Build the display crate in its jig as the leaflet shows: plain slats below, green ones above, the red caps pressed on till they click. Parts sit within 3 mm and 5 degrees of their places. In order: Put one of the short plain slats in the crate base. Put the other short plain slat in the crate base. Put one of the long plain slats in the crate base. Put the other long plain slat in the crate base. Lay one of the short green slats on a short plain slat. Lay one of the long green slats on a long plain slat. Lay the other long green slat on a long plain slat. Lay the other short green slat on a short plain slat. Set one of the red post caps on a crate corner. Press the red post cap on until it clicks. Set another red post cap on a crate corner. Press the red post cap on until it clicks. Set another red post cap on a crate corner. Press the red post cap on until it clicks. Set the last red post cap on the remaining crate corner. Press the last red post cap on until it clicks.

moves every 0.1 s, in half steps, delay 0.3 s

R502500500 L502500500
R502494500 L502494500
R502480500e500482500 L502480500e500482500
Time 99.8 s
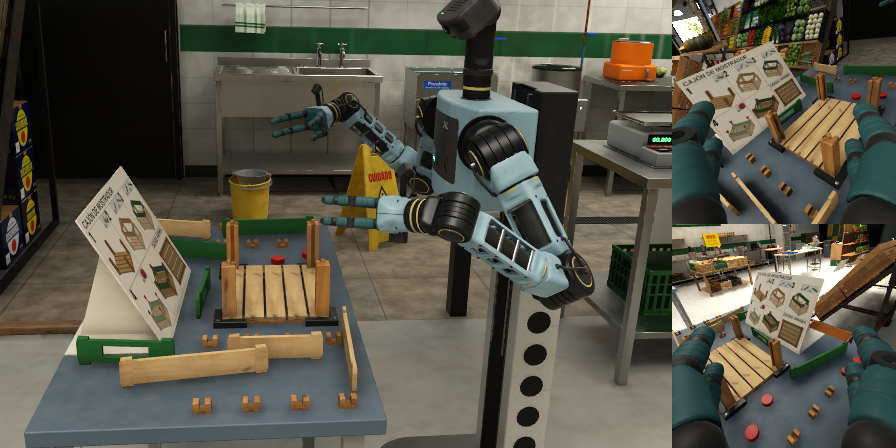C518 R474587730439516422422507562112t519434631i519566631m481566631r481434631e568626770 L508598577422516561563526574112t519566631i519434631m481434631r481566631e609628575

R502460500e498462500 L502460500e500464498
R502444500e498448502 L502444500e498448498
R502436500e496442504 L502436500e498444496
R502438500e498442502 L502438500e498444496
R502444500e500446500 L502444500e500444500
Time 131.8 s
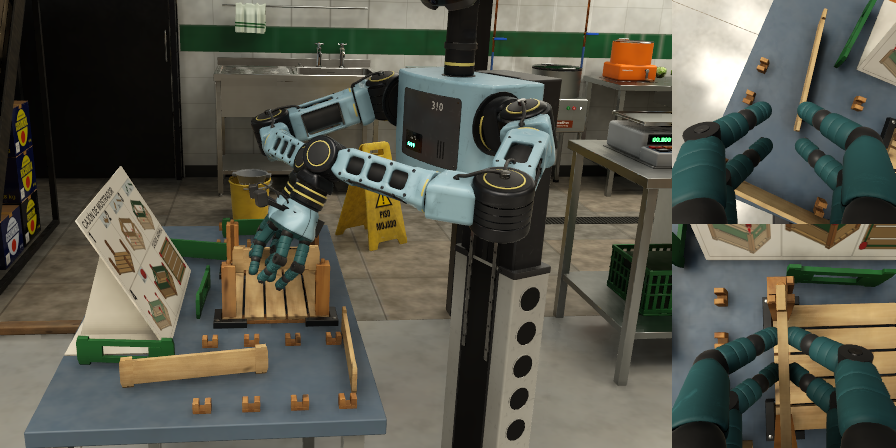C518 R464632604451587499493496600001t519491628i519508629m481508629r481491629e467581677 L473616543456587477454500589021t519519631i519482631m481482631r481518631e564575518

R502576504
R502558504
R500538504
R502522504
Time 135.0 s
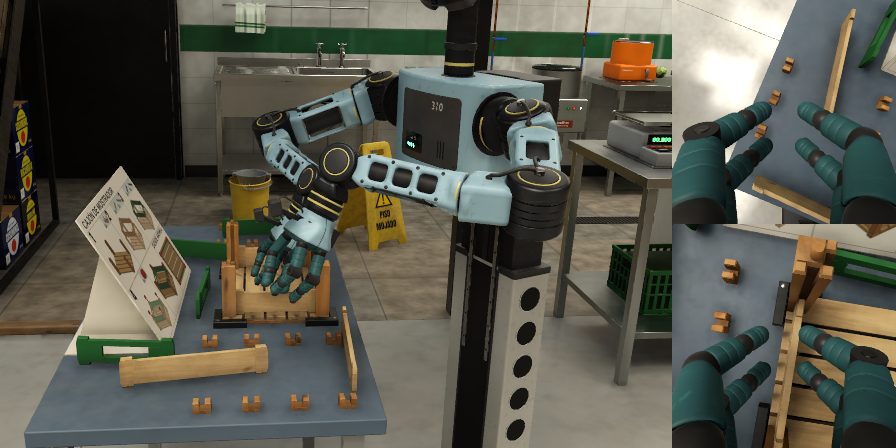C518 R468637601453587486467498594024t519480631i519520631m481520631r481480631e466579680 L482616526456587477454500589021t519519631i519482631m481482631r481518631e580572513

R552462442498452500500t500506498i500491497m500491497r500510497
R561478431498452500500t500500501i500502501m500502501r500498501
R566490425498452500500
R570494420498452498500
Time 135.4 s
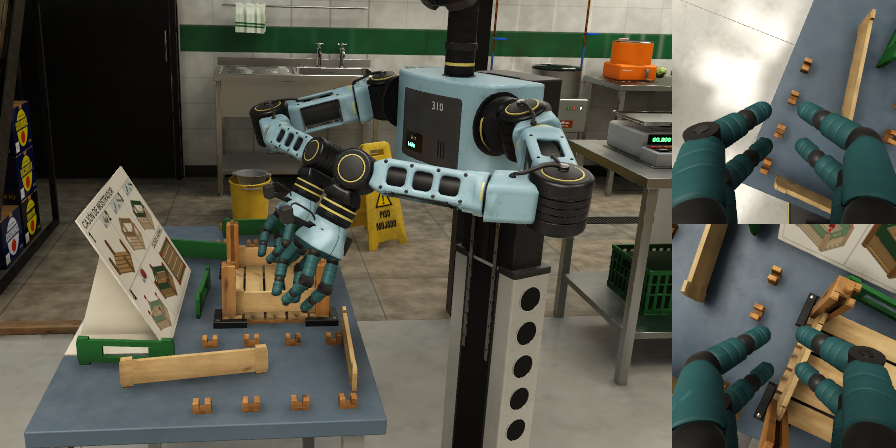C518 R473625594458587473443498582019t519481631i519517630m481517630r481483630e465574677 L485616521456587477454500589021t519519631i519482631m481482631r481518631e583571513

R572498418498452498500t500499500m500502501
R572498418498452498500
R572500418498452500500
R570502420498450498500
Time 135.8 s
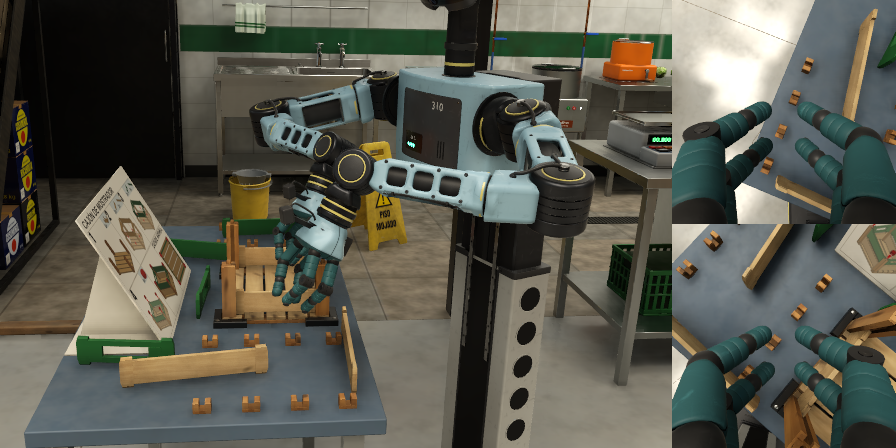C518 R484623581467587463423498564020t519482631i519518631m481518631r481483631e466573667 L485616520456587477454500589021t519519631i519482631m481482631r481518631e583571513

R566510425496450498500
R561520431496452498500
R556538438496452498500
R549554447496452498500
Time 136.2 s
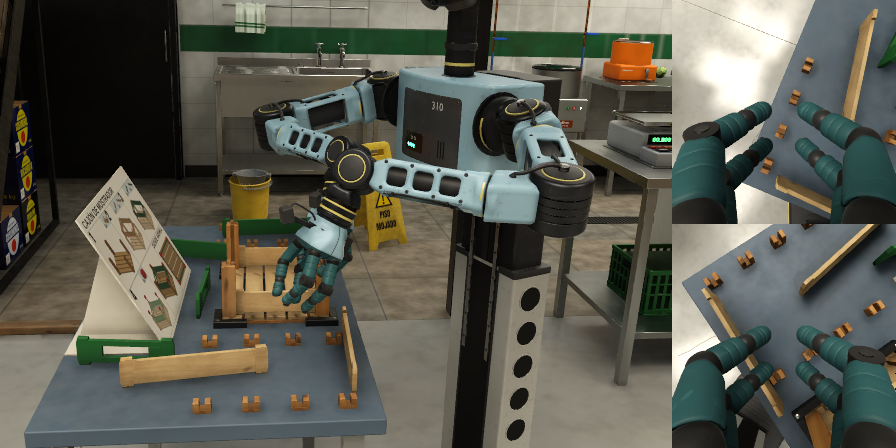C518 R496623567479587456409499541020t519482631i519518631m481519631r481482631e470573657 L485616520456587477454500589021t519519631i519482631m481482631r481518631e583571513

R540568456498452498500
R532574464498456498500
R522566476498466498500
R514550484498474500500
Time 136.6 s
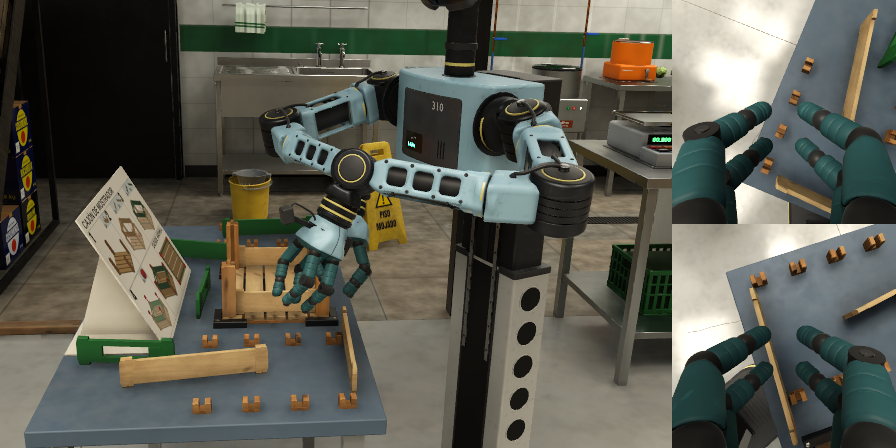C518 R505630557492587451401500515020t519482631i519518631m481519631r481482631e474576651 L485616520456587477454500589021t519519631i519482631m481482631r481518631e583571513

R507530493
hold
hold
hold
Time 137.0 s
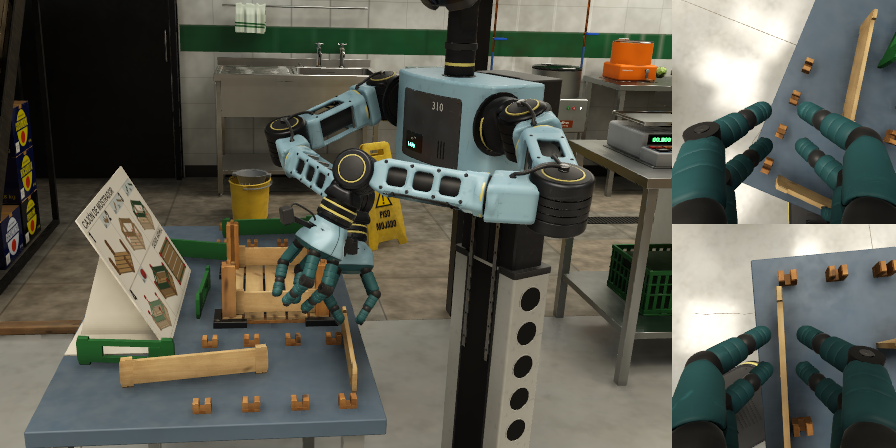C518 R509640552502587450400500496020t519482631i519518631m481519631r481482631e477580648 L485616520456587477454500589021t519519631i519482631m481482631r481518631e583571513

hold
hold
hold
L500498504
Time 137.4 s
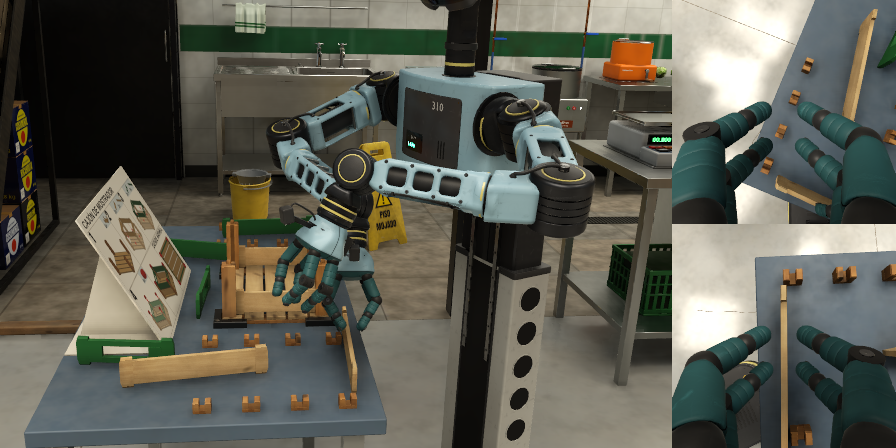C518 R509641552503586450400500494020t519482631i519518631m481519631r481482631e477580648 L485616520456587477454500589021t519519631i519482631m481482631r481518631e583571513

L499498506
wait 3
R502516504
R502536502500500498500
R502560502
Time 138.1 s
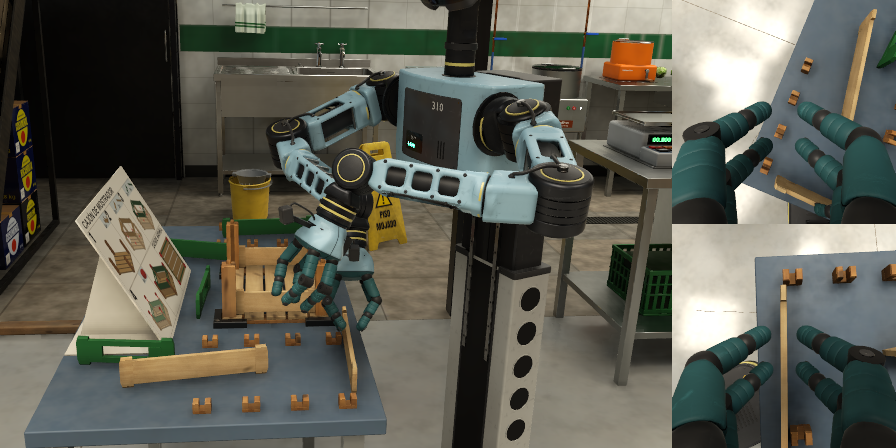C518 R509641552503586450400500494020t519482631i519518631m481519631r481482631e477580648 L485616521456587477454500589021t519519631i519482631m481482631r481518631e583571513

R500572502t500501500i500499500m500499500r500501500
R500568504t500507498i500490497m500489497r500511497
R502554504t500503500i500497500m500497500r500503500
R502532504t500509497i500486495m500486495r500514495
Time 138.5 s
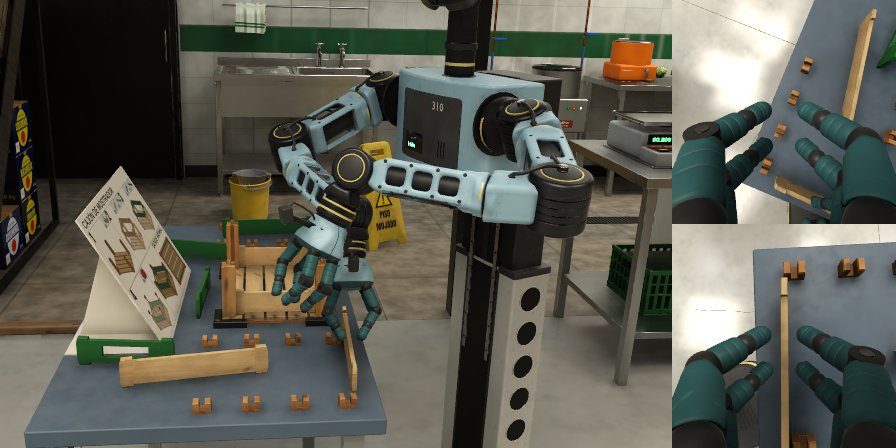C518 R510649552504587450400501494020t519482631i519518631m481519631r481482631e479584648 L485616521456587477454500589021t519519631i519482631m481482631r481518631e583571513

Rt500498501i500502501m500501501r500499501
Rt500498501m500503501r500497501
R500502504t500501500i500497500m500496499r500504499
Rt500516493i500477489m500477488r500523488
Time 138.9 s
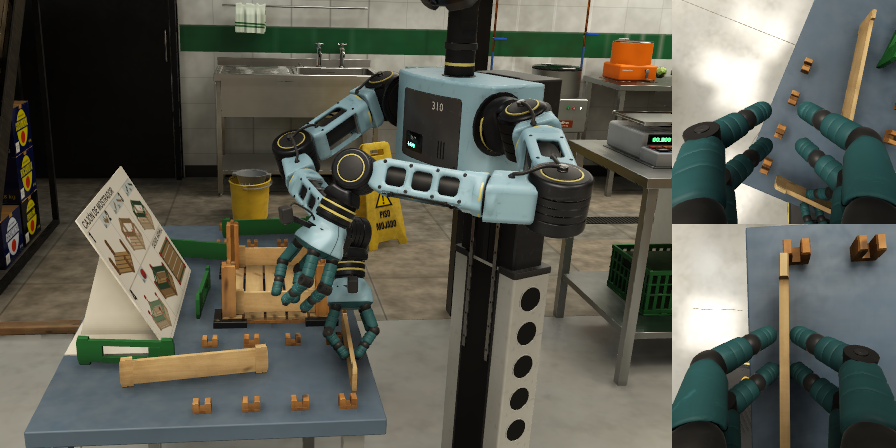C518 R510656552504586450400501494006t519488629i519510629m481511629r481490629e480587648 L485616521456587477454500589021t519519631i519482631m481482631r481518631e583571513

Rt500527485i500462474m500462474r500538473
Rt500527483i500462470m500461469r500539468
R500496502
R500490502t500525484
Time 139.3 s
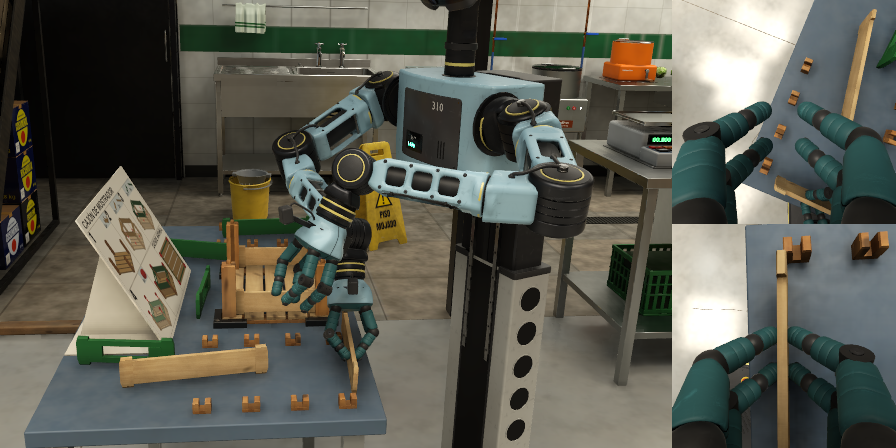C518 R510657552504586450400501494002t519490629i519508629m481509629r481491629e480587648 L485616521456587477454500589021t519519631i519482631m481482631r481518631e583571513

R500482502
R502464504
R502448504
R502436502
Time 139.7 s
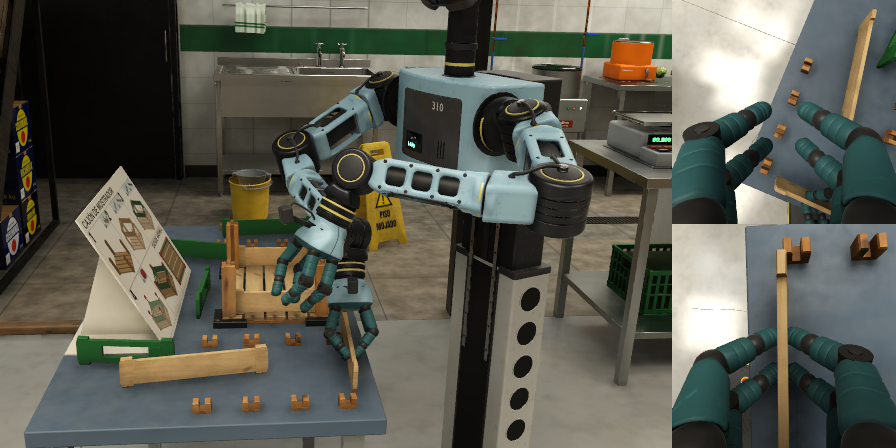C518 R509656552504586450400501494001t519491629i519508629m481508629r481491629e480587648 L485616521456587477454500589021t519519631i519482631m481482631r481518631e583571513

R500434502
R500444502
R500460502
R500476504
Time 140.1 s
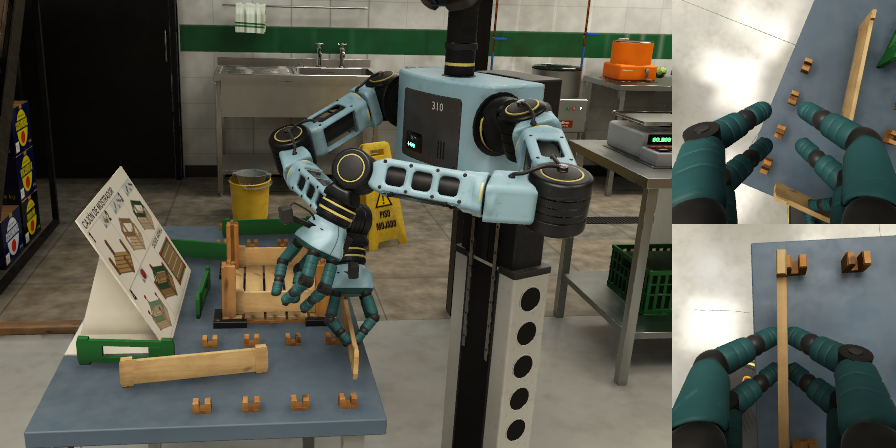C518 R510647552504586450400501494001t519491629i519508629m481508629r481491629e478583648 L485616521456587477454500589021t519519631i519482631m481482631r481518631e583571513

hold
hold
R502498502
hold
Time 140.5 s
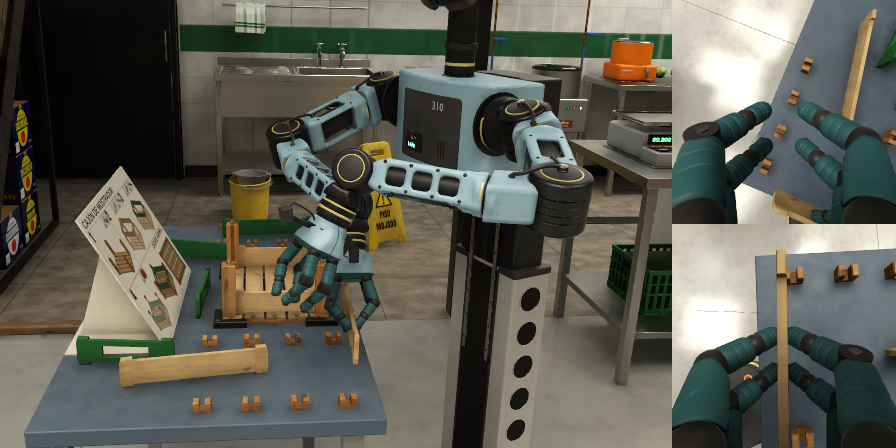C518 R510642552504586450400501494001t519491629i519508629m481508629r481491629e477580649 L485616521456587477454500589021t519519631i519482631m481482631r481518631e583571513

hold
R500482504
R499462506
R493432511
R486412520
R475398533500498498500
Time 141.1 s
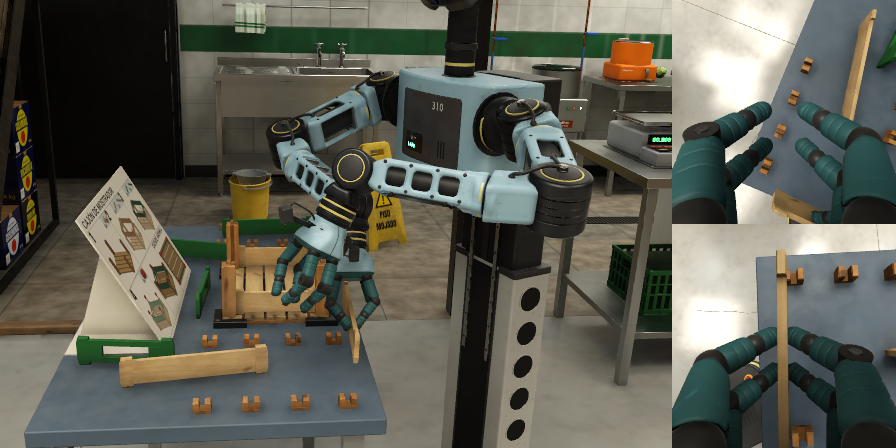C518 R510640552504586450400501494001t519491629i519508629m481508629r481491629e476579649 L485616521456587477454500589021t519519631i519482631m481482631r481518631e583571513

R463398548
R450408562
R441424573t500524485i500464470
R432446584502498500500
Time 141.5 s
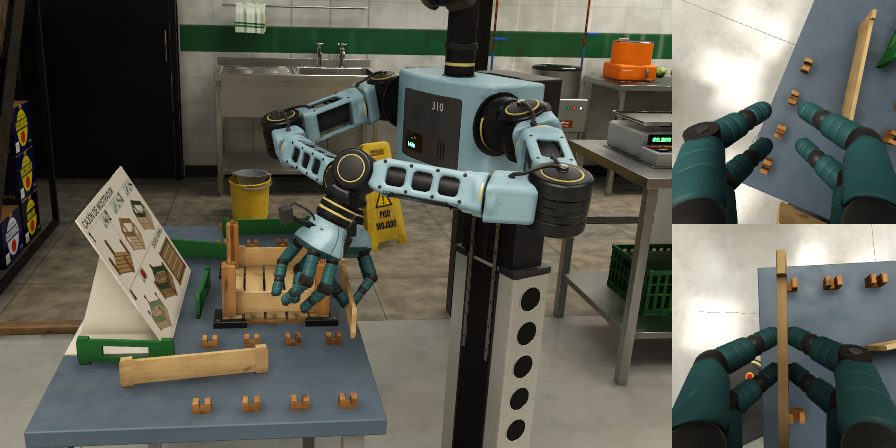C518 R507626555504586450400501494001t519491629i519508629m481508629r481491629e471572654 L485616521456587477454500589021t519519631i519482631m481482631r481518631e583571513

R425464592
R418480599
R415490606
R413496608502498498500
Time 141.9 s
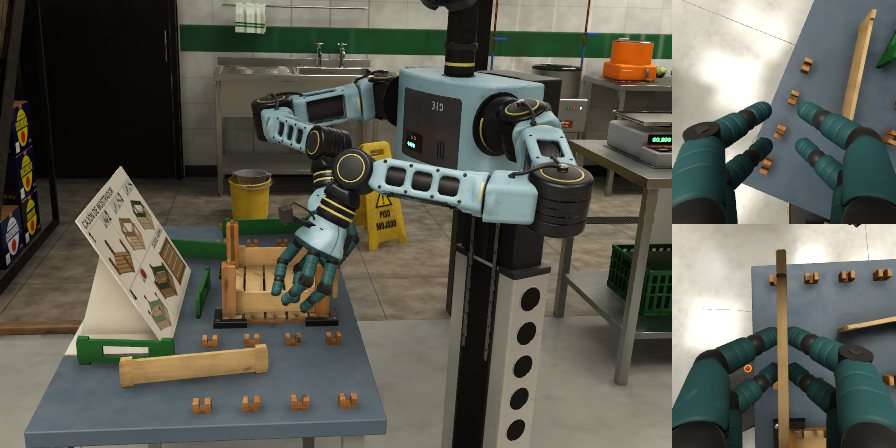C518 R497615567505586449400501493001t519491629i519508629m481508629r481491629e465567668 L485616521456587477454500589021t519519631i519482631m481482631r481518631e583571513

R411500608
R411500608
R413500608
R413500608502498500500
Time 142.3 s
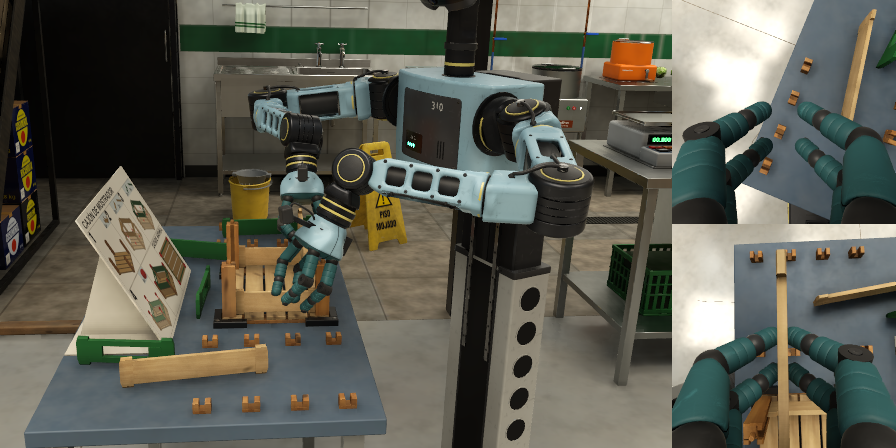C518 R483613583506586450400502492001t519491629i519508629m481508629r481491629e463567688 L485616521456587477454500589021t519519631i519482631m481482631r481518631e583571513

R413502608
R413504608
R413506608
R413514606
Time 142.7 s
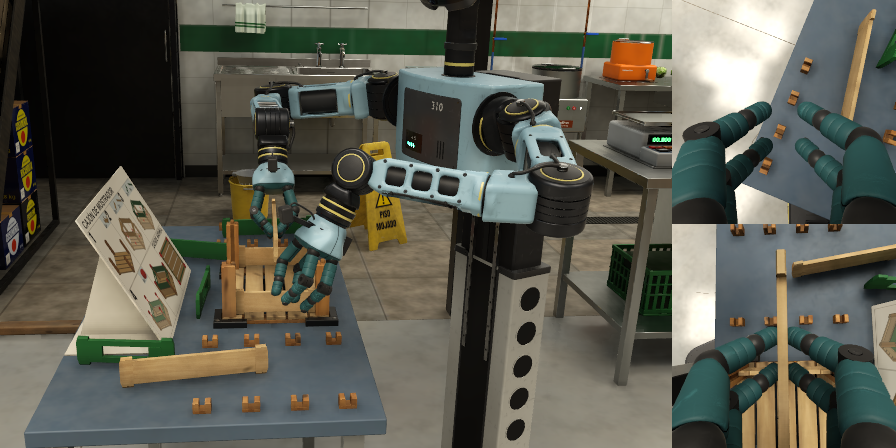C518 R468613599507586450400502491001t519491629i519508629m481508629r481491629e466566706 L485616521456587477454500589021t519519631i519482631m481482631r481518631e583571513

R416522599502498500500
R434534581
R452540559
R474532535
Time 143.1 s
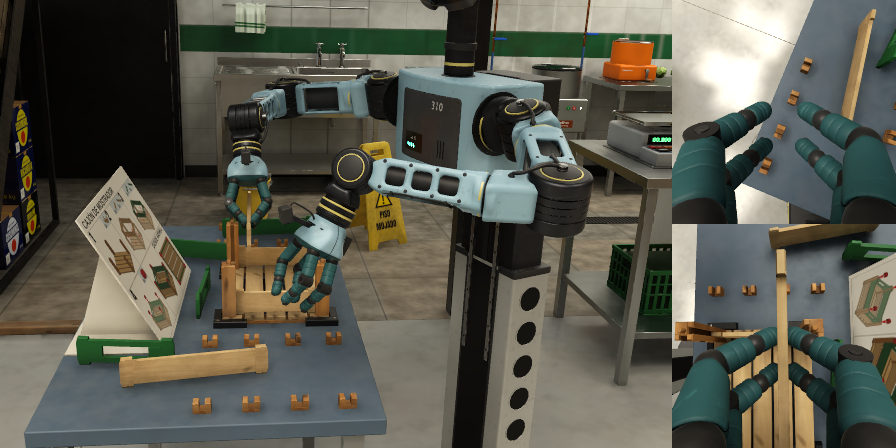C518 R454614616507586450400503491001t519491629i519508629m481508629r481491629e472566718 L485616521456587477454500589021t519519631i519482631m481482631r481518631e583571513

hold
hold
hold
hold
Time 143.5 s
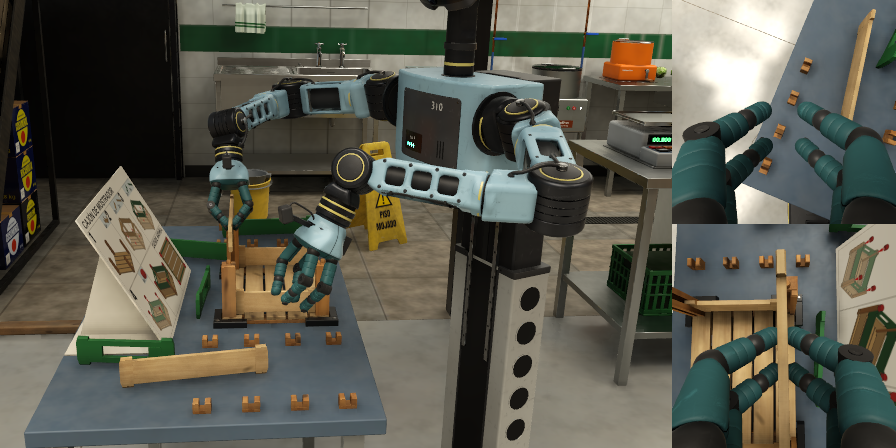C518 R446620625508587451401503490001t519491629i519508629m481508629r481491629e474567722 L485616521456587477454500589021t519519631i519482631m481482631r481518631e583571513

R502506502
R502514502500502502500e498494498
R502524502e498500496
R502530502502502502500
R502542502
